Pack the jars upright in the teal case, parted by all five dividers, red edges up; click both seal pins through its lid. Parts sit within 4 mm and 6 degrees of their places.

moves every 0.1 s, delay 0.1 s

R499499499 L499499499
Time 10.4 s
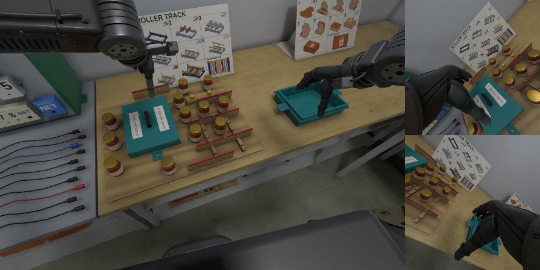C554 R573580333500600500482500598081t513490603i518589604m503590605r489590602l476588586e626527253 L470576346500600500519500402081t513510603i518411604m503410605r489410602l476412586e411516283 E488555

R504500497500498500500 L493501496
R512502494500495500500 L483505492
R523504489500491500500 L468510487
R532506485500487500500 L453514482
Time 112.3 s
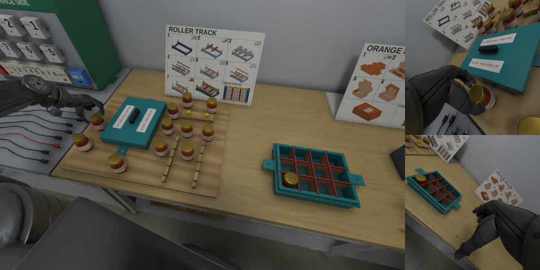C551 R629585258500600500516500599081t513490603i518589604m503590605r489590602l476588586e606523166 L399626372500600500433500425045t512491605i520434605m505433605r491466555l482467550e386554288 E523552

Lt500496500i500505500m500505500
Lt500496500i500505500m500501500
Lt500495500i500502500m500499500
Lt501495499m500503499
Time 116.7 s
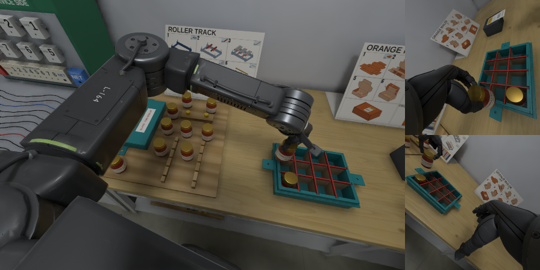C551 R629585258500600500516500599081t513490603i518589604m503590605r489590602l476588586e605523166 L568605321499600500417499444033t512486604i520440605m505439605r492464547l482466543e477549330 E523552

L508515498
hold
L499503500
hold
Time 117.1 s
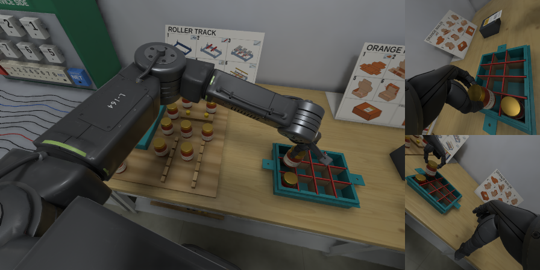C551 R629585258500600500516500599081t513490603i518589604m503590605r489590602l476588586e605523166 L574610319500600500416500445033t512486604i520440605m505439605r492464547l482466543e482552328 E523552

hold
hold
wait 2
L497499500
L497499500
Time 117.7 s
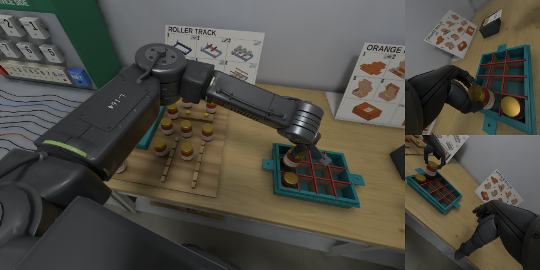C551 R629585258500600500516500599081t513490603i518589604m503590605r489590602l476588586e605523166 L574611319500600500416500445033t512486604i520440605m505439605r492464547l482466543e482552328 E523552

L497499500
hold
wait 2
L500505500
L501511500500500501500
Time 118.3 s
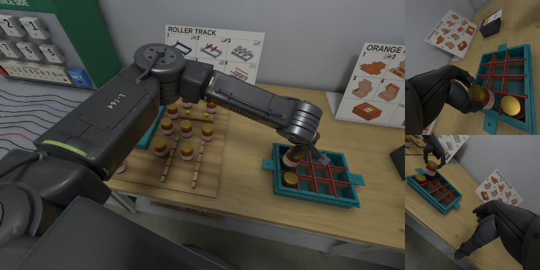C551 R629585258500600500516500599081t513490603i518589604m503590605r489590602l476588586e605523166 L573611319500600500416500445033t512486604i520440605m505439605r492464547l482466543e482552328 E523552

L501515499
L500516499
L499518499
L499520499
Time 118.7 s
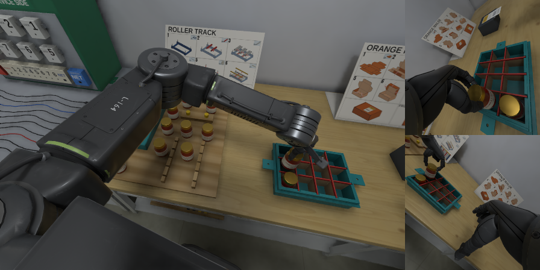C551 R629585258500600500516500599081t513490603i518589604m503590605r489590602l476588586e605523166 L574615319499600500416499445033t512486604i520440605m505439605r492464547l482466543e483555328 E523552

L499522500
L499524499
L499523499e504512497
L499520499
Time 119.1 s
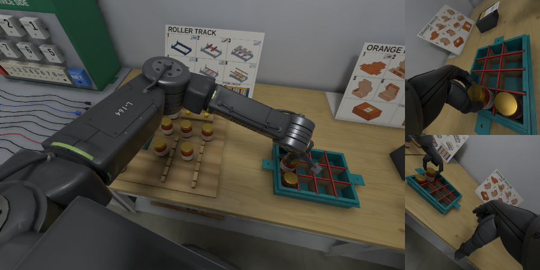C551 R629585258500600500516500599081t513490603i518589604m503590605r489590602l476588586e605523166 L574622319499600500416499445033t512486604i520440605m505439605r492464547l482466543e483559327 E523552

L498516499
L498512500
hold
hold
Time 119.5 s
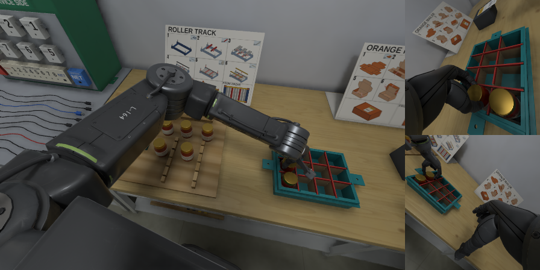C551 R629585258500600500516500599081t513490603i518589604m503590605r489590602l476588586e605523166 L574628319499600500416499445033t512486604i520440605m505439605r492464547l482466543e484562327 E523552

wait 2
Lt501483497i498509498m501507498
L499499499500501500500t500494499i499503499m500503499
Lt500501500i500499500m500499500
L499497499t500501500i501499500
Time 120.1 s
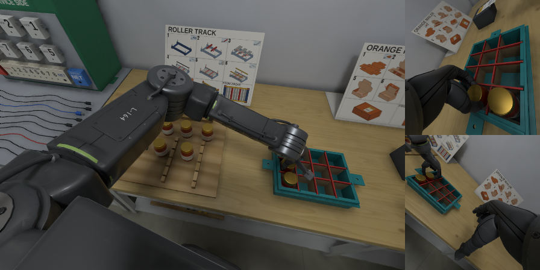C551 R629585258500600500516500599081t513490603i518589604m503590605r489590602l476588586e605523166 L574628319499600500416499446035t512487605i519440605m505439605r492464547l482466543e484562327 E523552

L499487500t500501500i500498500m500498500
L497475501t500502500i500497500m500497500
L489462507t500505500i500493500m500494500r500500501l500500501
L477457514t501510500i500488500m500489500r500502503l501502502e475472511
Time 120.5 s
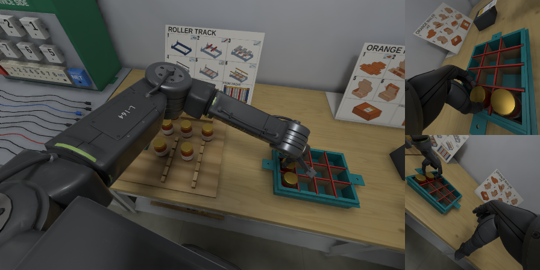C551 R629585258500600500516500599081t513490603i518589604m503590605r489590602l476588586e605523166 L574624320499600500416499446040t512489605i520437605m505436605r492464547l482466543e484561327 E523552

L462465526t501507500i500489500m500490500r500501505l501501504e458475514
L449478535r500501503l500501503e446479514
L440490541500500500500r500500502l500500502
L435496543r500500502l500500501
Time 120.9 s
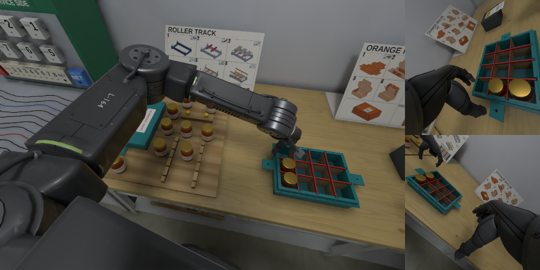C551 R629585258500600500516500599081t513490603i518589604m503590605r489590602l476588586e605523166 L563615328499600500416499446058t513496605i520425605m505426605r492466551l482467546e473554331 E523552

L434498543l500500501
L432499542l500500501e434493500
L431500540r500500502l500500501e435493495
L429499539l501500501e436494491
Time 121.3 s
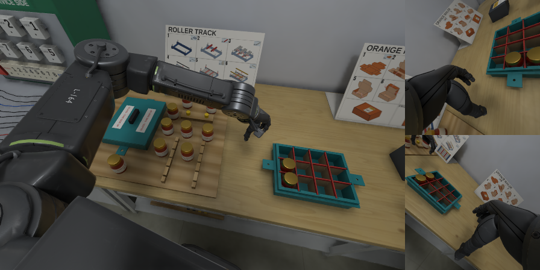C551 R629585258500600500516500599081t513490603i518589604m503590605r489590602l476588586e605523165 L544614341499600500416499446059t513497605i520425605m505425605r492466553l482467548e453552333 E523552

L428499536r500500502l501500501e437495487
Re500498501 L427499534l501500501e439495482
L426500531l500500502e442496479
L425500528e443496475
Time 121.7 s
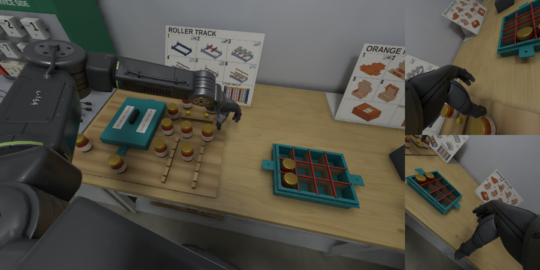C551 R629585258500600500516500599081t513490603i518589604m503590605r489590602l476588586e605523166 L523615353499600500416499446059t513497605i520425605m505425605r492466555l482467549e434550330 E523552

L424499525e445498472
L424499522e447500469
Re502503500 L423499518500499500500e450501466
L422499514e453502463
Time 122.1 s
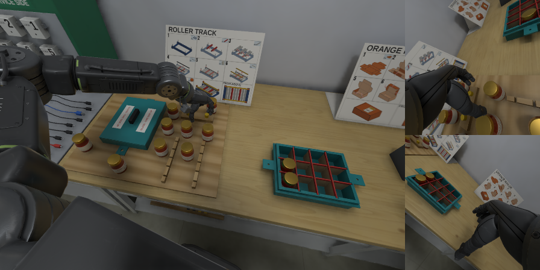C551 R629585258500600500516500599081t513490603i518589604m503590605r489590602l476588586e605522166 L500614361500600500416499446059t513497605i520425605m505425605r492466555l482467550e416549322 E523552

L421500510e454503460
L420500505e457505458
L420500501
L420500496
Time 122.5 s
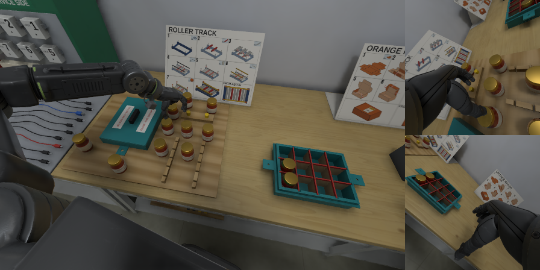C551 R629585258500600500516500599081t513490603i518589604m503590605r489590602l476588586e606523166 L476614365500600500416500445059t513497605i520425605m505425605r492466555l482467550e401550311 E523552

L421500492
L421499487
L422499483
L423499480
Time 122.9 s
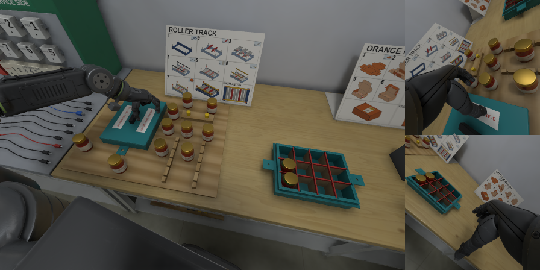C551 R629585258500600500516500599081t513490603i518589604m503590605r489590602l476588586e606523166 L452615363500600500416500445059t513497605i520425605m505425605r492466555l482467550e390552296 E523552

L424500479500500500500e481509450
L424500478e484510453
L424500477
L424500477
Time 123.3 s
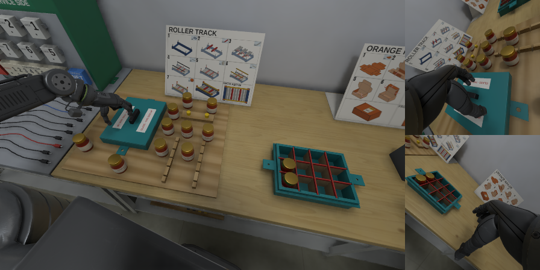C551 R629585258500600500516500599081t513490603i518589604m503590605r489590602l476588586e606523166 L429614358500600500416500445059t513497605i520425605m505425605r492466555l482467550e383554281 E523552

L424500477
L425501477
L432506479
L442512482
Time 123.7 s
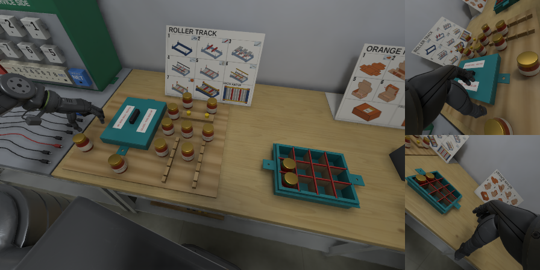C551 R629585258500600500516500599081t513490603i518589604m503590605r489590602l476588586e606523166 L406615351501600500416500445059t513497605i520425605m505425605r492466555l482467550e380557270 E523552

L459518488
L476520493
L489515497
L496509499
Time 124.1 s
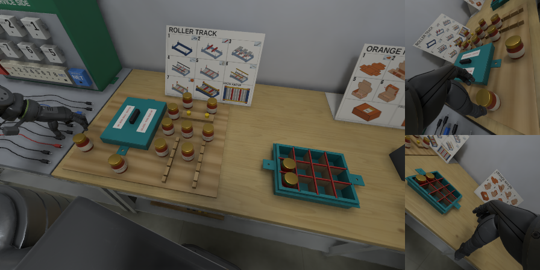C551 R630585258500600500516500599081t513490603i518589604m503590605r489590602l476588586e606523166 L393620348501600500416500445059t513497605i520425605m505425605r492466555l482467550e380558267 E523552

hold
hold
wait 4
L502499499
hold
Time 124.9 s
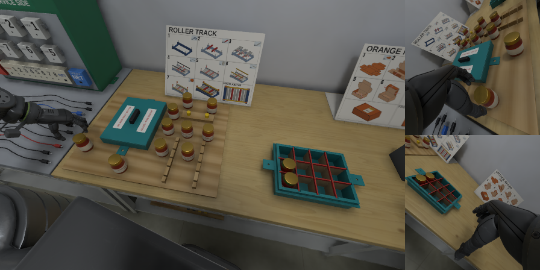C551 R629585258500600500516500599081t513490603i518589604m503590605r489590602l476588586e606523166 L393622348500600500416500445059t513497605i520425605m505425605r492466555l482467550e380558267 E523552

hold
L501500499
hold
hold
L501504499t500495500i500505500m500505500
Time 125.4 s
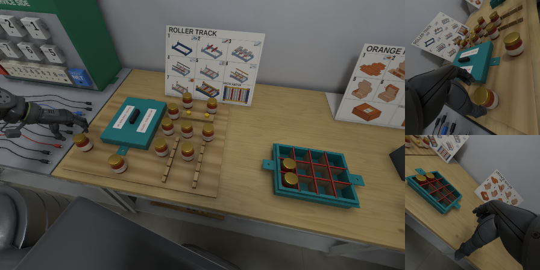C551 R629585258500600500516500599081t513490603i518589604m503590605r489590602l476588586e606523166 L393622348500600500416500445059t513497605i520425605m505425605r492466555l482467550e380558267 E523552

L501508499
L501512499i500505500
L501514500t500496500i500505500m501505500
L500513500t500496500i500505500m501505500
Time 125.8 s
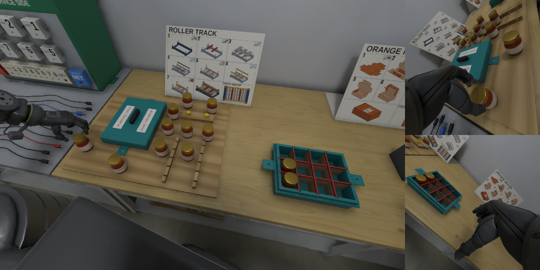C551 R629585258500600500516500599081t513490603i518589604m503590605r489590602l476588586e606523166 L393624347500600500416500445050t513492605i520430605m505430605r492466555l482467550e380558267 E523552

L500511500t500496500i500505500m500505500
Lt500496500i500505500m500505500
Lt500496500i500505500m500505500
Lt500496500i500505500m500505500
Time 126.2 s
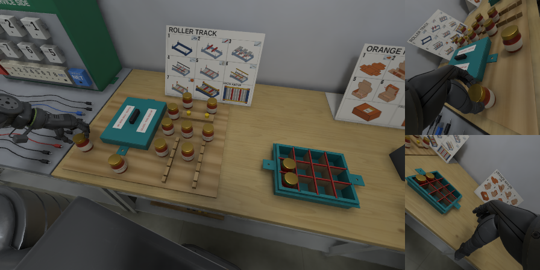C551 R629585258500600500516500599081t513490603i518589604m503590605r489590602l476588586e606523166 L393627348500600500416500445039t513488605i520436605m505436605r492466555l482467550e380559268 E523552

Lt500496500i500505500m500501500
Lt500493499i500503500m500503499l500500499
Lt501484497i499505499m500506498r500500497l500500498
Lt502477495i499508498m500510497l501500498
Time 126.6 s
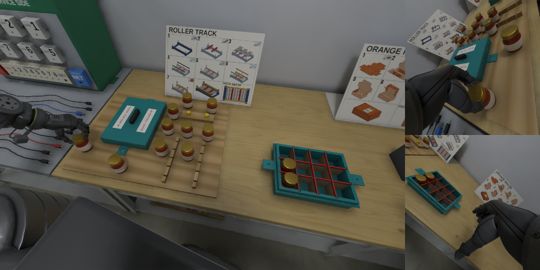C551 R629585258500600500516500599081t513490603i518589604m503590605r489590602l476588586e606523166 L393627348500600500416500445036t513487605i520439606m505438605r492466555l482467550e380559269 E523552

L500498499t502479495i499509498l501500498
L500488499t502478495i499511498m499512497r500500498l501499498
L500475499r500500498
L501457500i498511497r500500498l500500498e499498487
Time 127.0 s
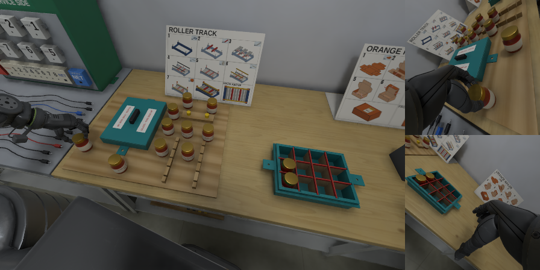C551 R630585258500600500516500599081t513490603i518589604m503590605r489590602l476588586e606523166 L393626347500600500416500445034t513485604i520439605m505438605r492466552l482467547e380559268 E523552

L505444500r500500498l500500498
L520443501
L537451502r500500498l500500498
L555467504
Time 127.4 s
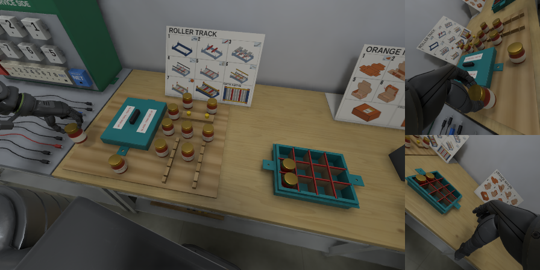C551 R630586258500600500516500599081t513490603i518589604m503590605r489590602l476588586e606523166 L396612348500600500416500445034t513485605i519440605m505439606r492466550l482466545e380558265 E523552

L568481505
L575492505t501478494r500499498l500499499
L578497505e502495520
L579499505e504496527
